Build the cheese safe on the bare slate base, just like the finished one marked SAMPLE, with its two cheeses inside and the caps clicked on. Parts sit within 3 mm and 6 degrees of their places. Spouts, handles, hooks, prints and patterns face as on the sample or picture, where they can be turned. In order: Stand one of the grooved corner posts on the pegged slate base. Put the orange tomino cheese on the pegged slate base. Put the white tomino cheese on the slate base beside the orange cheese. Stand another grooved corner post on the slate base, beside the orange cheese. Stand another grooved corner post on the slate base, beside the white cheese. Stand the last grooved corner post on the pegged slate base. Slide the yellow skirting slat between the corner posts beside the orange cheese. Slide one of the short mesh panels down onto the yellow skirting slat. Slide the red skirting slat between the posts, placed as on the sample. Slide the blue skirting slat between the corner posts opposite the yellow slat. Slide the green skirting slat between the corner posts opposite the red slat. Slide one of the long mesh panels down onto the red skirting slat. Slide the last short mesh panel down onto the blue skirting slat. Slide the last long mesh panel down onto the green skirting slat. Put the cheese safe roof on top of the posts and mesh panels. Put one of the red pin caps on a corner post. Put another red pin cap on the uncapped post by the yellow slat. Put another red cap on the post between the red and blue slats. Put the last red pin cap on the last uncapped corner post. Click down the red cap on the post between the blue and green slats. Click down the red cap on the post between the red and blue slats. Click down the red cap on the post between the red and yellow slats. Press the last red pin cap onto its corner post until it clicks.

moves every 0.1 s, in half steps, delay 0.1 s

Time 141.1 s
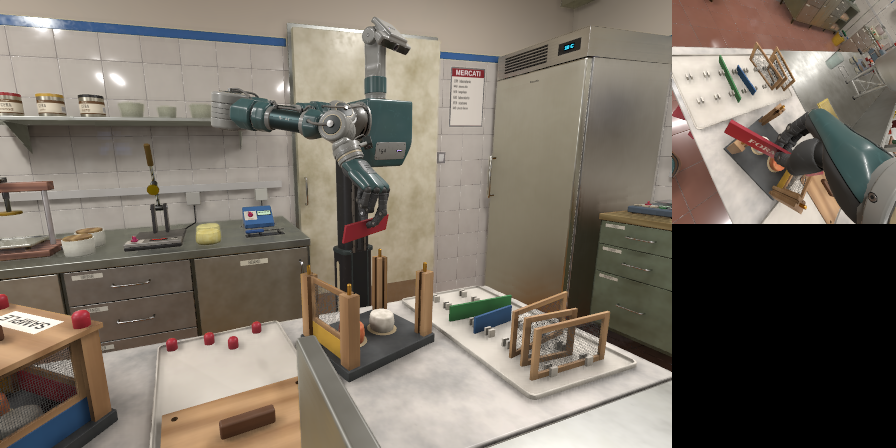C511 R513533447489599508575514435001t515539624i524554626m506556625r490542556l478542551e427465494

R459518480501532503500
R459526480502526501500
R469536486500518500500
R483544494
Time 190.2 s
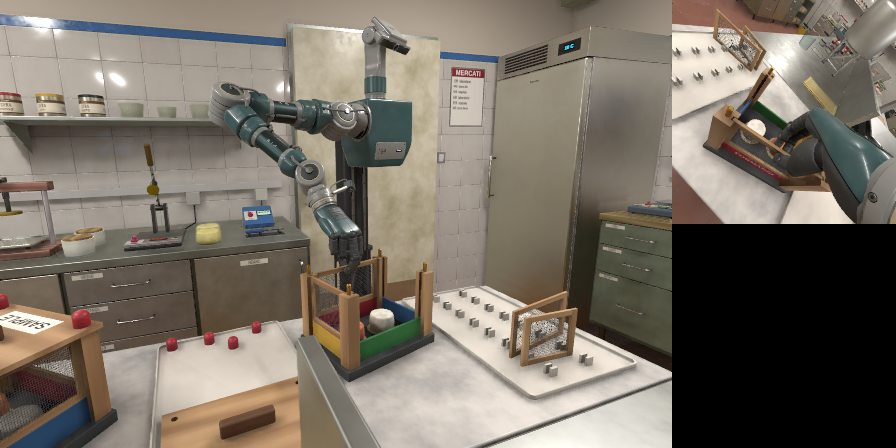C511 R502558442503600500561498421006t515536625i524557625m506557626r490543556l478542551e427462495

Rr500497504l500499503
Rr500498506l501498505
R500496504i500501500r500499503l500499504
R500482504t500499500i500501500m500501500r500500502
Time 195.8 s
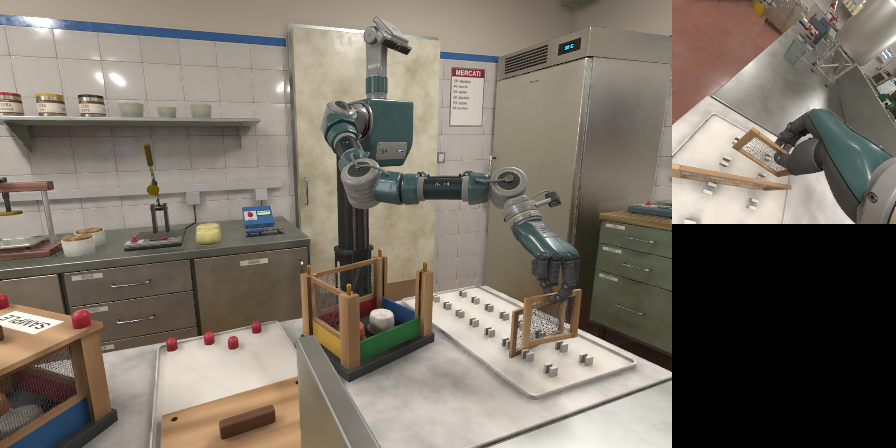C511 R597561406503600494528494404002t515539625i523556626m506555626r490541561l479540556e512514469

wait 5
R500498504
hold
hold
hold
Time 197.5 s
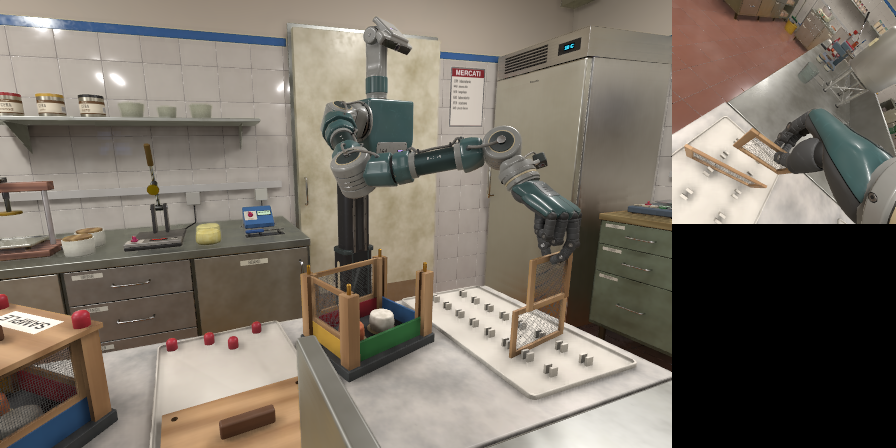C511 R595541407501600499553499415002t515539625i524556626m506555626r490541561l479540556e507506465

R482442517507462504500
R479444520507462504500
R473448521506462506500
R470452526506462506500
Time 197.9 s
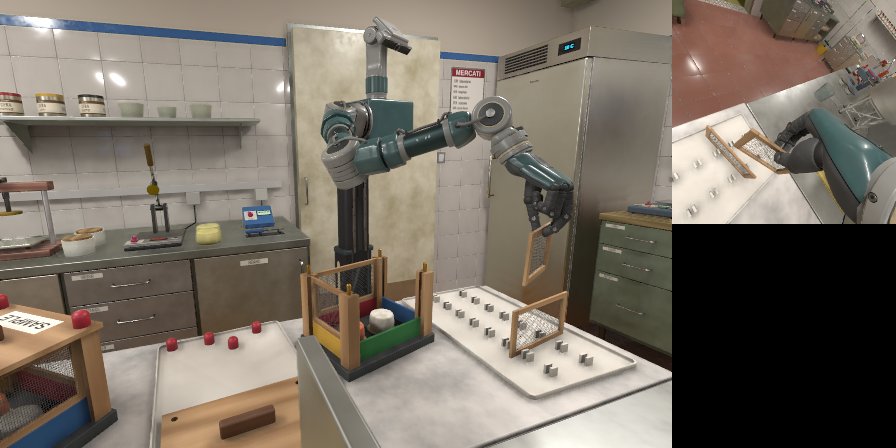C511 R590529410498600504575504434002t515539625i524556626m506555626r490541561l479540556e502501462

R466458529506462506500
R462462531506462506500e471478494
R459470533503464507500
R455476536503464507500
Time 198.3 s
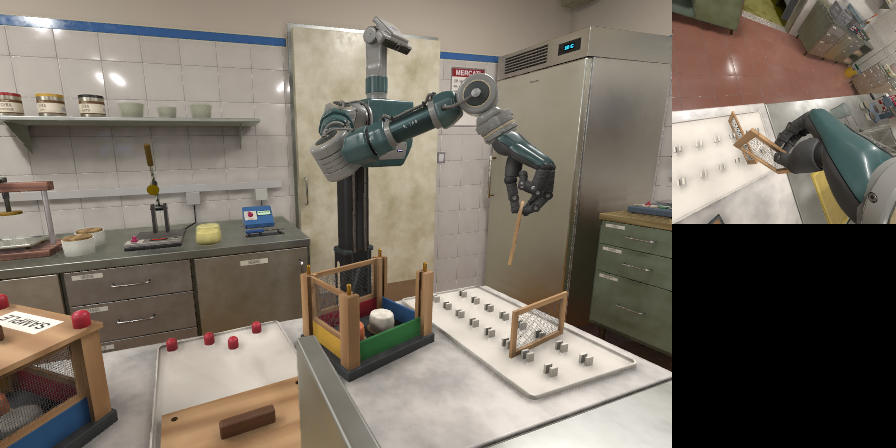C511 R582520416492600505590510458002t515539625i524556626m506555626r490541561l479540556e496496460

R454482538505462508500
R456486539505462508500
R455490540502462508500
R453496539502462508500
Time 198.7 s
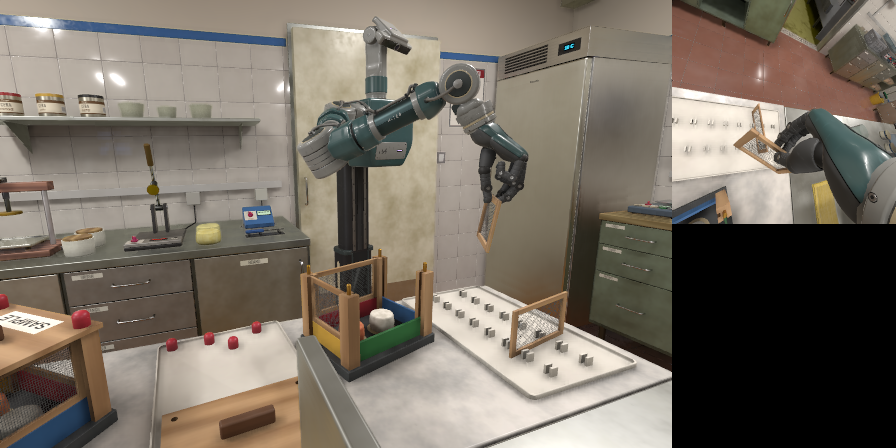C511 R572517423485599504598515485002t515539625i524556626m506555626r490541561l479540556e489494460

R453498539500462507500
R453500539500464507500
R452500541500464507500
R452500541500462507500
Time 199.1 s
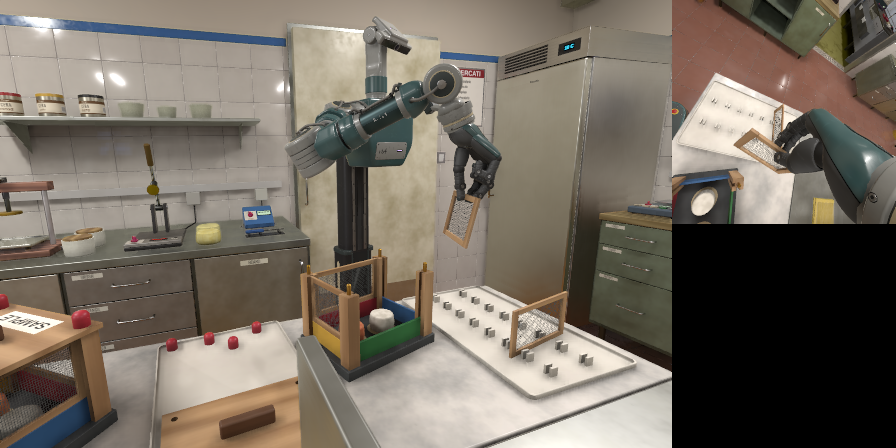C511 R561517431480598498597521512002t515539625i524556626m506555626r490541561l479540556e481494461

R452504541499462509500
R453506539499462509500
R453508539500462507500
R453512539499464506500
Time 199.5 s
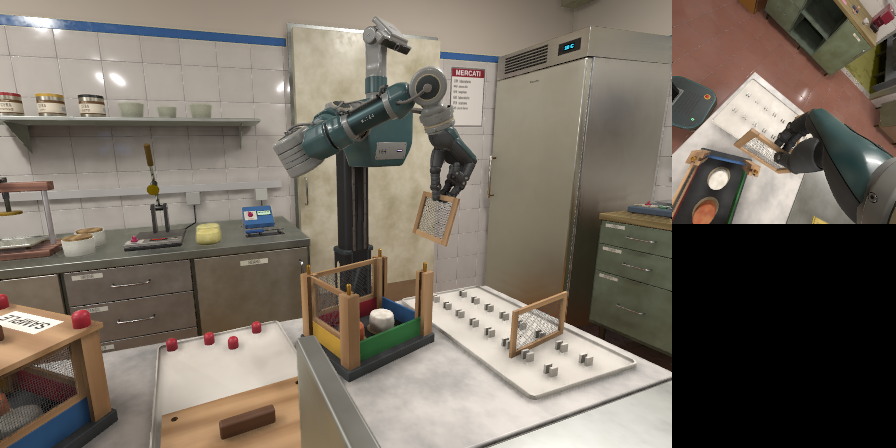C511 R550518439476597491588526539002t515539625i524556626m506555626r490541561l479540556e474494463

R452520541497468505500
R453526539497472505500
R466540529500482504500
R482548517501490503500e476504513
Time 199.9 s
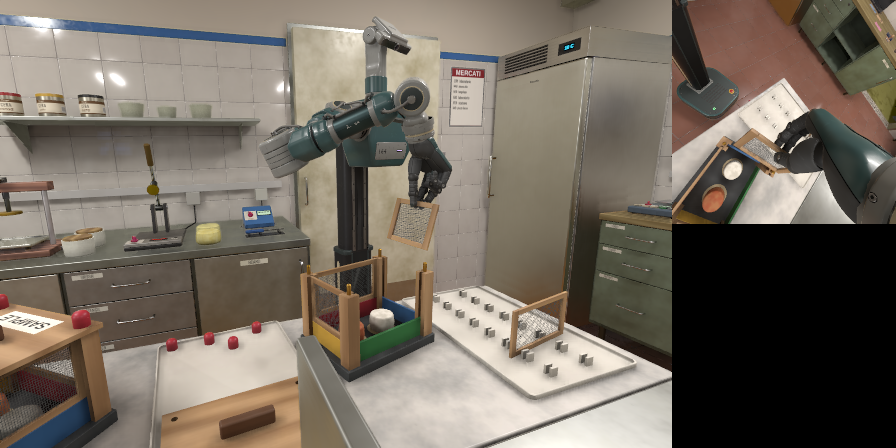C511 R540523446475595483576530558002t515539625i524556626m506555626r490541561l479540556e465494466

R493542508
R500530504
hold
R501504503
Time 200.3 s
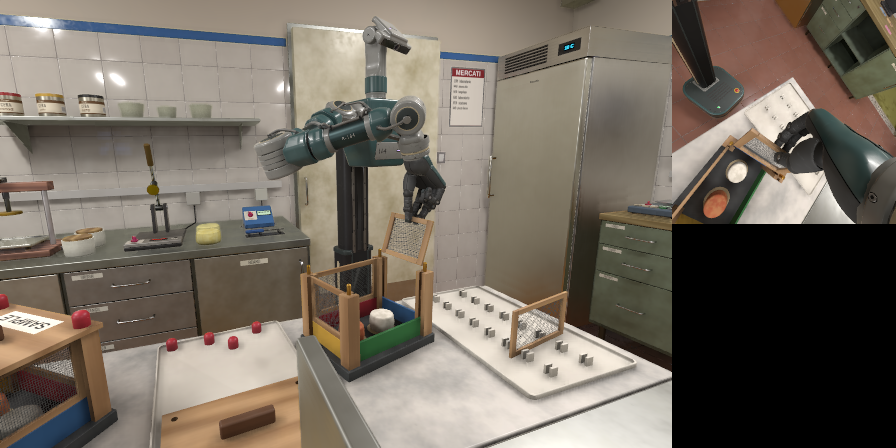C511 R538532447475595483574530560002t515538625i524556626m506555626r490541561l479540556e462495469

R501498503
hold
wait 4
R501502505493502503500
R501504505491502504500
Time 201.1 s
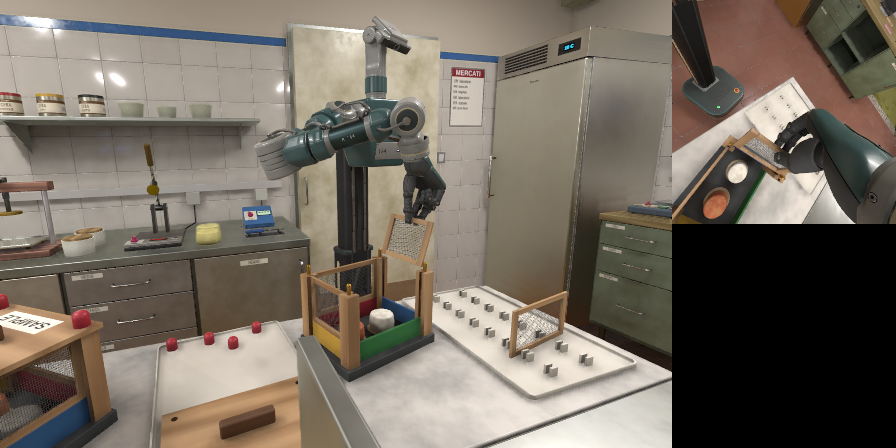C511 R538532447475595482574531559002t515538625i524556626m506555626r490541561l479540556e462496469

R503502507491502504500
R502502504491502504500
hold
hold
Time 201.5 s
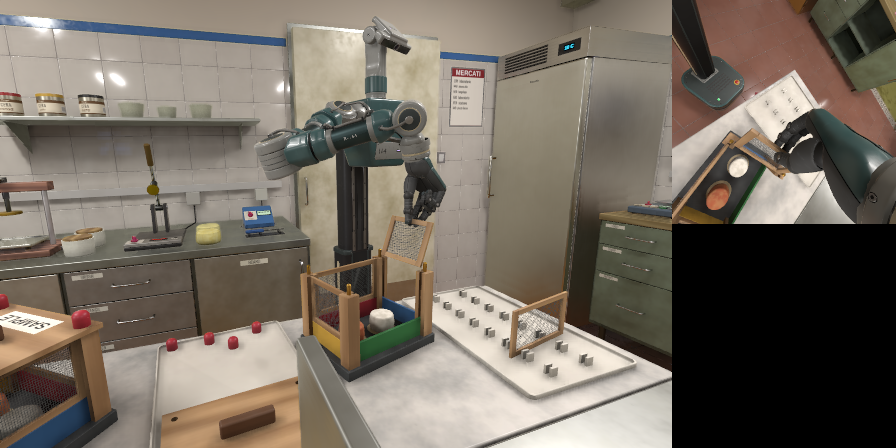C511 R538533447472593476574537556002t515538625i524556626m506555626r490541561l479540556e462496469

hold
R500502504
R501504505499498502500
R502504504
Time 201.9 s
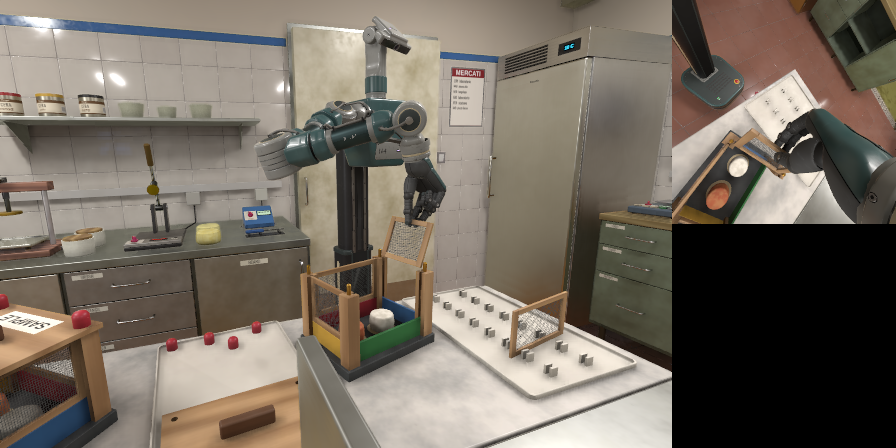C511 R538533447472593476574537556002t515538625i524556626m506555626r490541561l479540556e462496469

R504504505
R506506506
R503504507501500498500
R492500498508500486500
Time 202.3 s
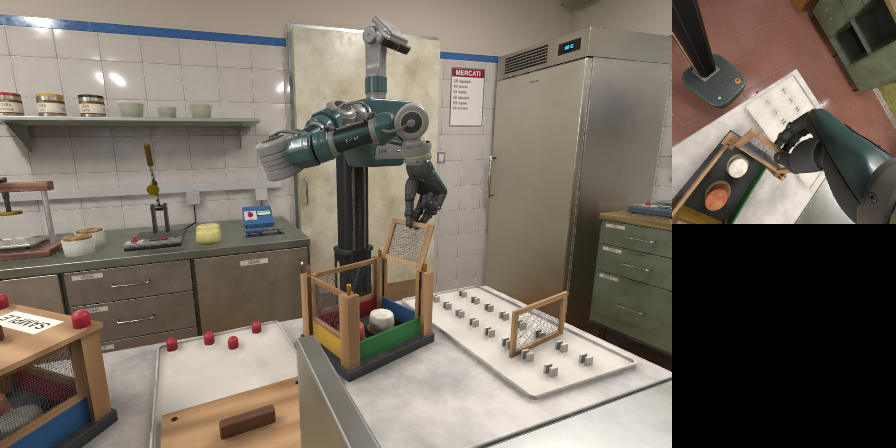C511 R539534448471593476574538556002t515538625i524556626m506555626r490541561l479540556e462496469

R478496489517500475500
R468498483520502470500
R471498482519502472500
R483498490511500481500
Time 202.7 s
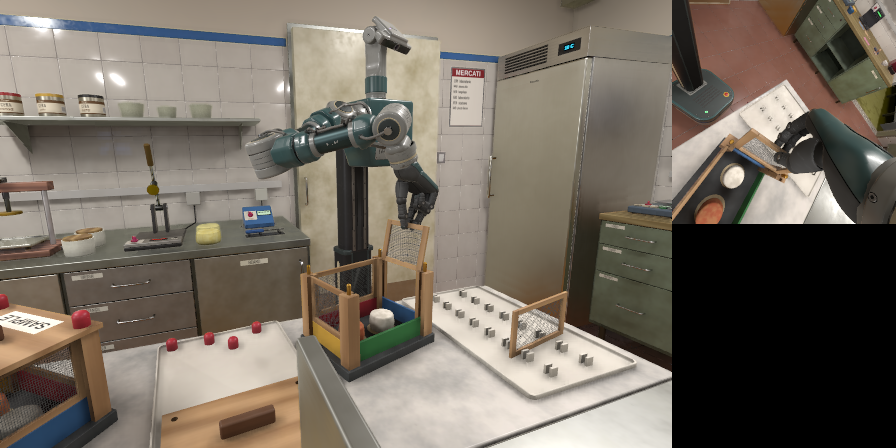C511 R535534445488598487579517559002t515539625i524556626m506555626r490541561l479540556e455495472

hold
hold
hold
R495502501502500497500t500509497
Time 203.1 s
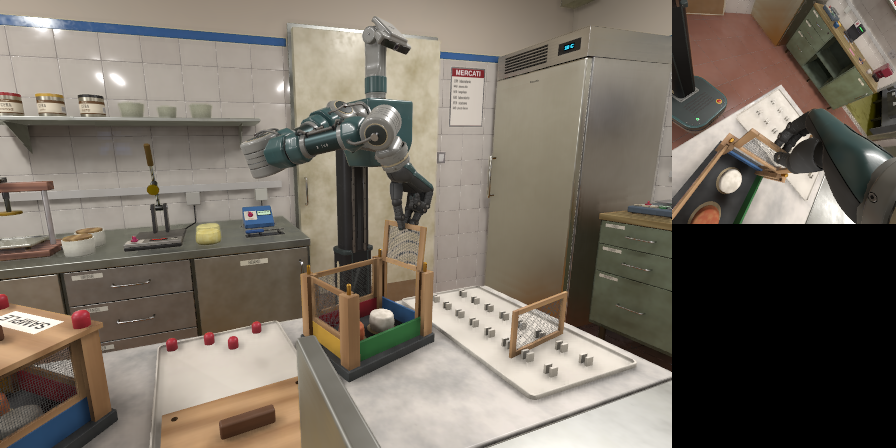C511 R534534444494599491579511560002t515539625i524556626m506555626r490541561l479540556e452495474

R490506497505500491500t500513495i499495498m500494497r500501498l500501498
R489508495507500488500t500514495i499494498r500501497
R490510497507500488500l500501498
R494518499m499493497r500501497l500501498
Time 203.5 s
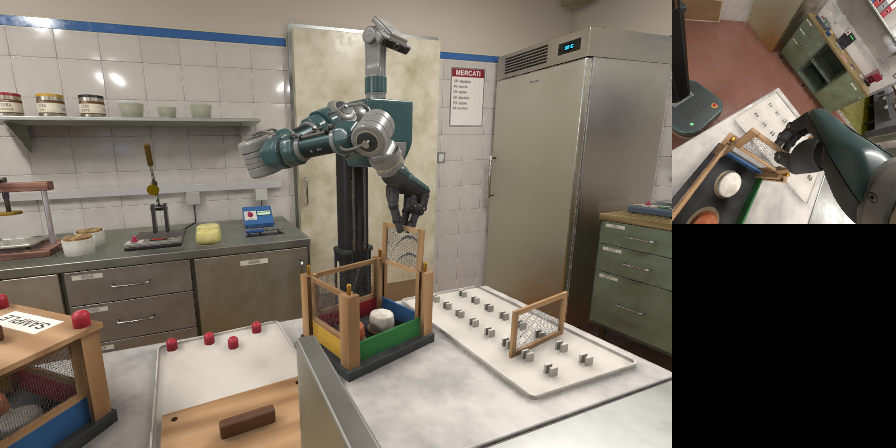C511 R532535443499600494580504560001t515539625i524556625m507555626r490542559l479541554e451495475

R497526501501500498500l500501498
R501538503
R501548503500498500500
R501552503
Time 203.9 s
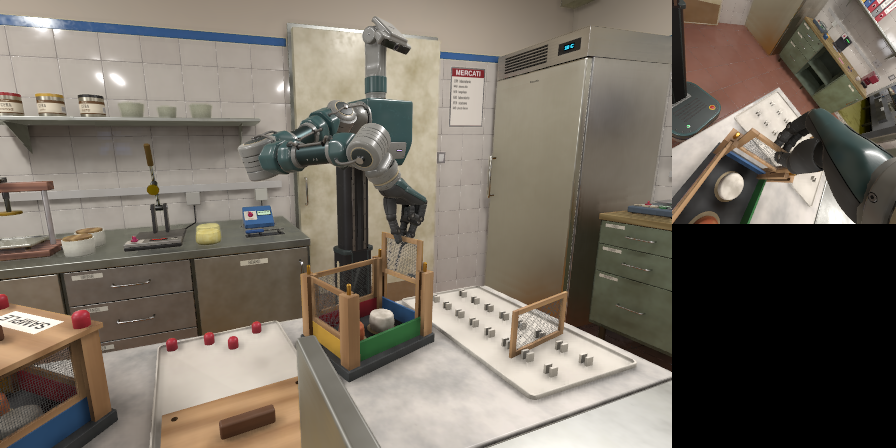C511 R532541443502600497580500560001t515539625i524556626m506555626r490542557l478542552e450497476

R501550503
R500546504
R501540503
R501530503
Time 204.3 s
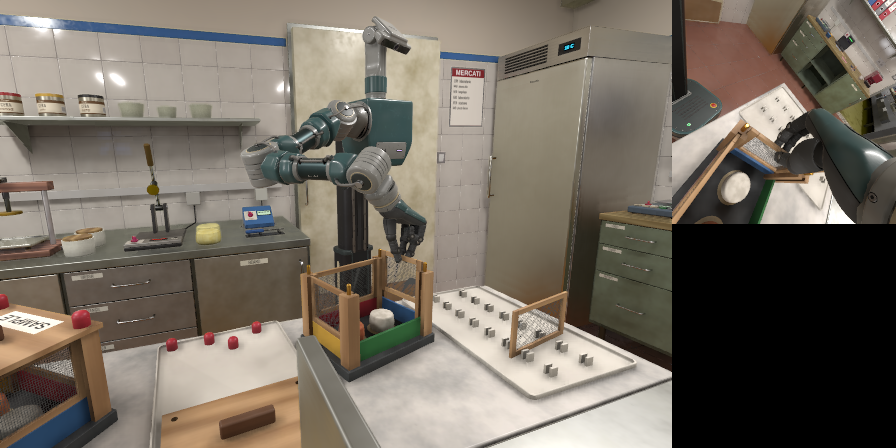C511 R532553443502600497579500561001t515539625i524556626m506555626r490542557l478542552e451501478

R501518503
R500508504
hold
hold
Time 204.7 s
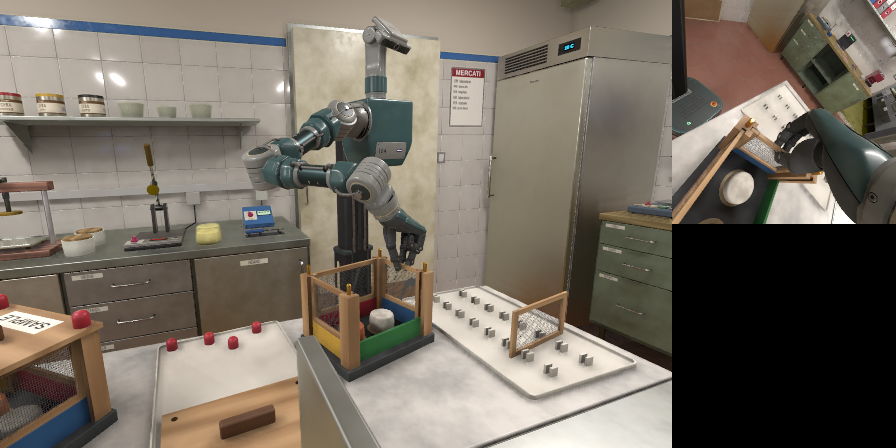C511 R532557442502600497579500561001t515539625i524556626m506555626r490542557l478542552e451502478

R501498503
Rt501510497i499495499m500495498
Rt500503499i500498499m500498499
R501500503t500499500i500501500m500501500
Rt500499500i500502500
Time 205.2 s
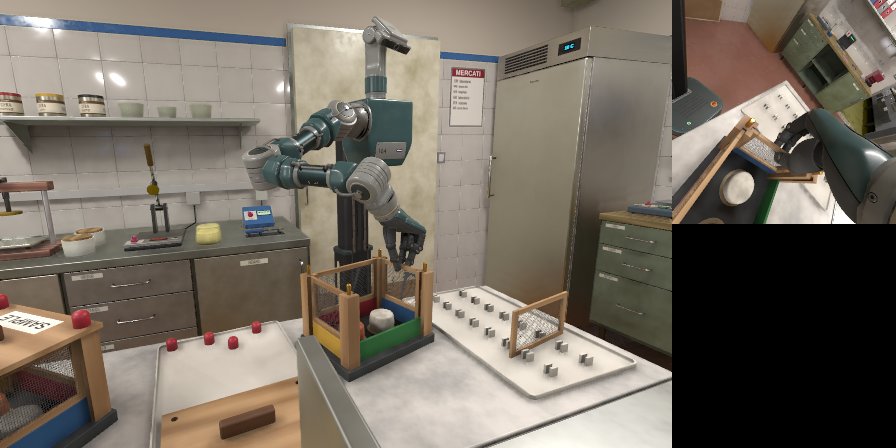C511 R532557442502600497579500561003t515538625i525556626m506555626r490542557l478542552e451502478

Rt500499500i500502500m500502500
Rt500498500i500503500m500503500
Rt500494500i500505500m500506500r500499501l500499501
Ri499504500m500504500r500499504l500498503
Rt500497499i499502499m500502499l500499502
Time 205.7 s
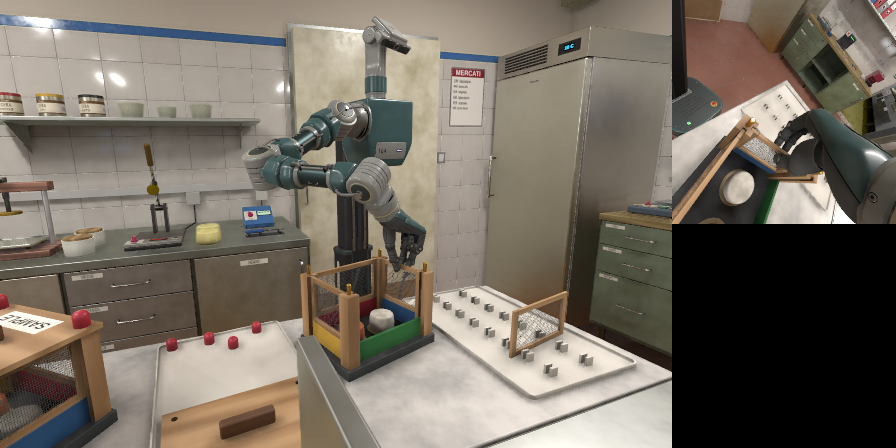C511 R532557442502600497579500561009t515535625i525560626m506559626r490542557l478542552e451502478

Rr500499507l501499505
R501496503t500499499m500501499
R501482503t500499500i500501501m500501500r500499505l501499504
R503464502500502500500
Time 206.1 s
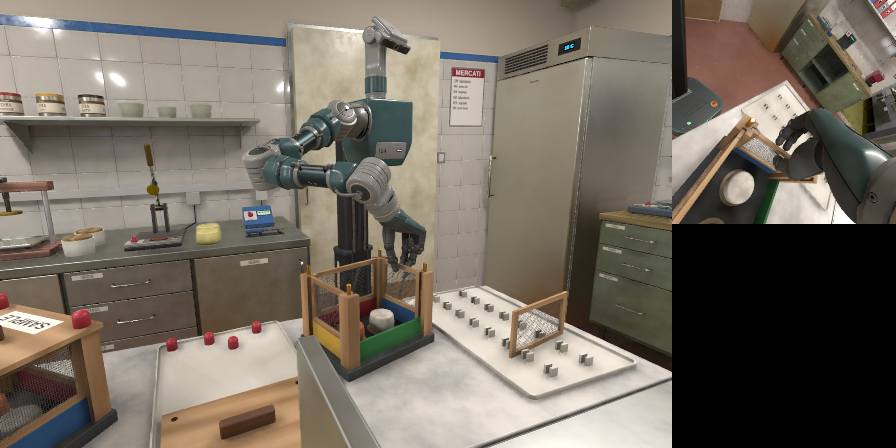C511 R532557442502600497579500561015t515532624i524562625m506561625r491540564l479540557e451502478

R517454499500506500500l500500502
R532454494500514500500l500500501
R544466489500524500500
R550476486501532498500e517500487
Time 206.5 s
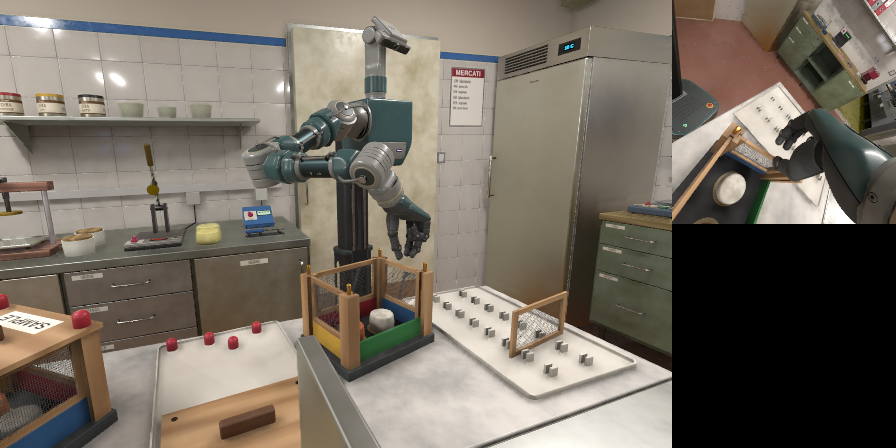C511 R534550442502600497581500558016t515531624i524563626m506562625r491540566l479539559e452501476

R553484485501536498500
R553488485501536498500
R553492485501538498500
R556496485501538498500
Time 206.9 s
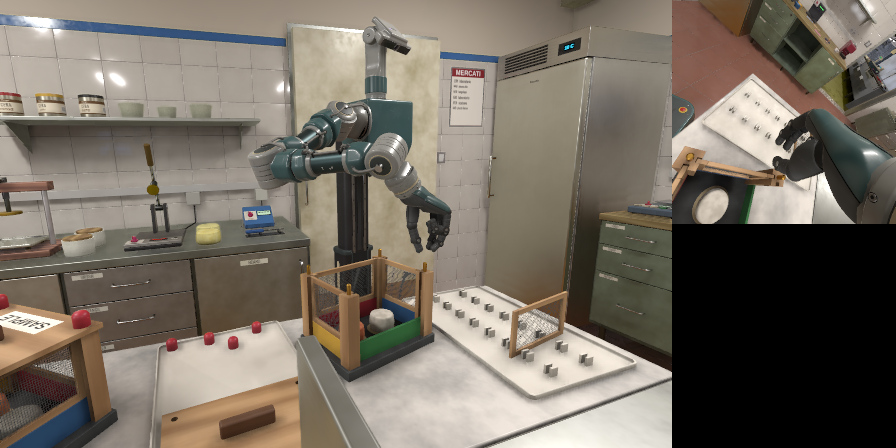C511 R546545438502600498594499534016t515531624i524563626m506562625r491540566l479539559e457502474

R556496485498538499500
R556498485498538499500
R555498486499540497500
R556500485499540497500
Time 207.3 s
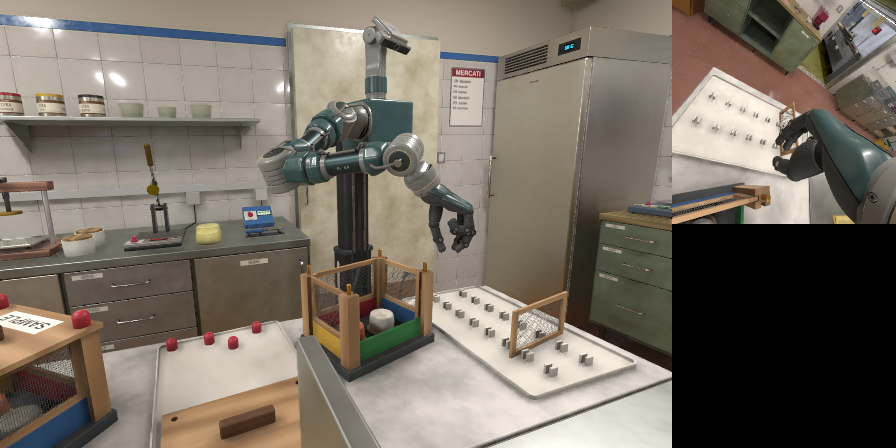C511 R558545434502600498600498506016t515531624i524563626m506562625r491540566l479539559e463504472

R556500485499538497500
R553502485501538498500
R553502485498538499500
R555504486498538499500
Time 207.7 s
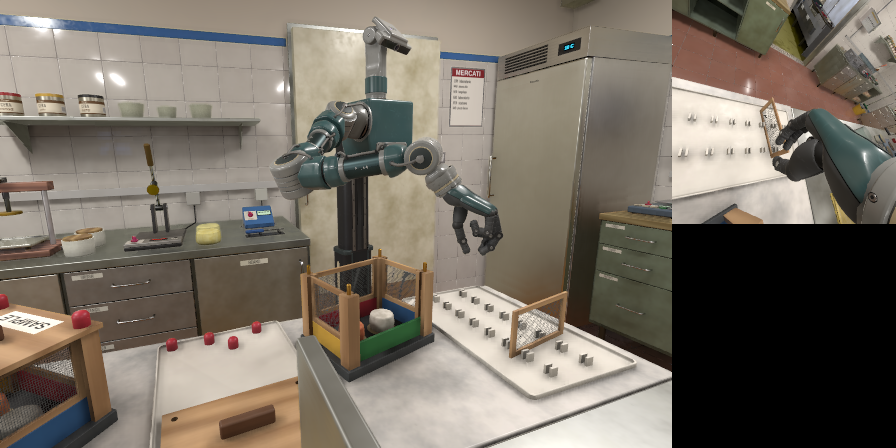C511 R570545430503600498597497477016t515531624i524563626m506562625r491540566l479539559e471508470

R555508486499538497500
R554508484499538497500
R553510485498540499500
R552514487498540499500
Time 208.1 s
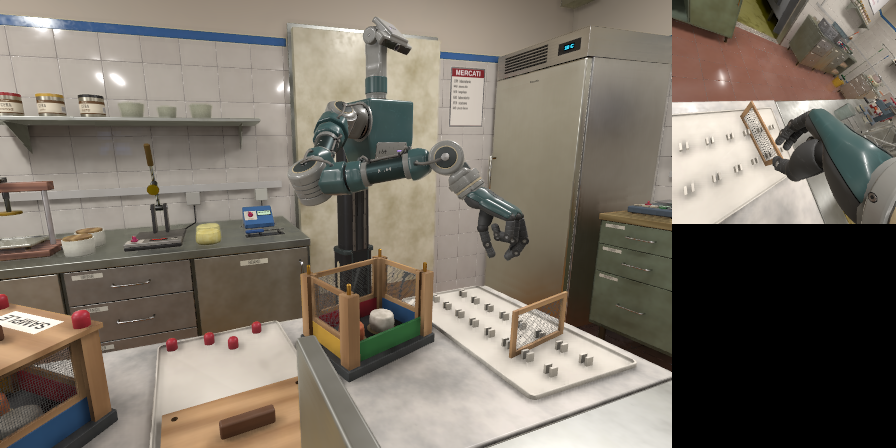C511 R581547426503600497587496451016t515531624i524563626m506562625r491540566l479539559e482512469

R551520489498538499500
R549524488498538499500
R544530489497538498500
R538536491497536498500
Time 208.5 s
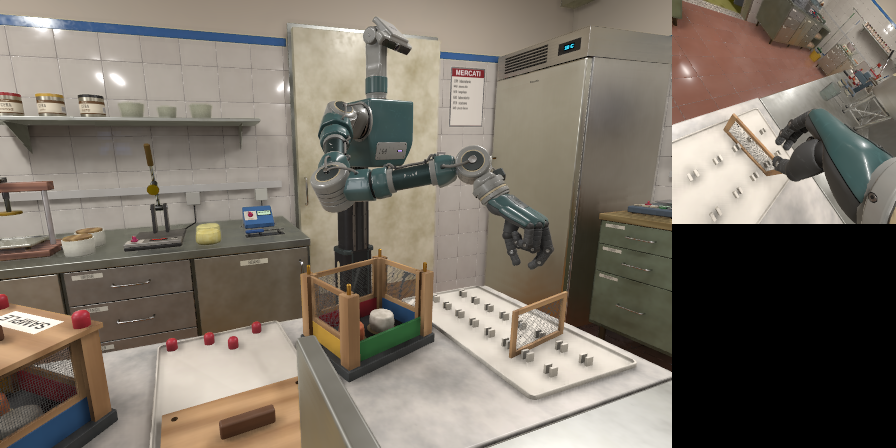C511 R593551422503600496569495428016t515531624i524563626m506562625r491540566l479539559e496516470

R529546494498530499500e548514513
R523550497498522499500
R512542500498512499500
R503530502
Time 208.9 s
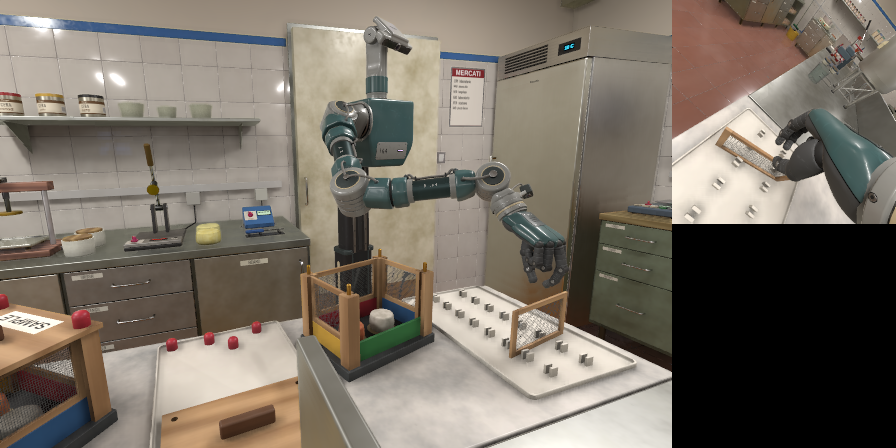C511 R599560420503600495551494414016t515531624i524563626m506562625r491540566l479539559e506520473

R501514503
hold
hold
hold
R499508502
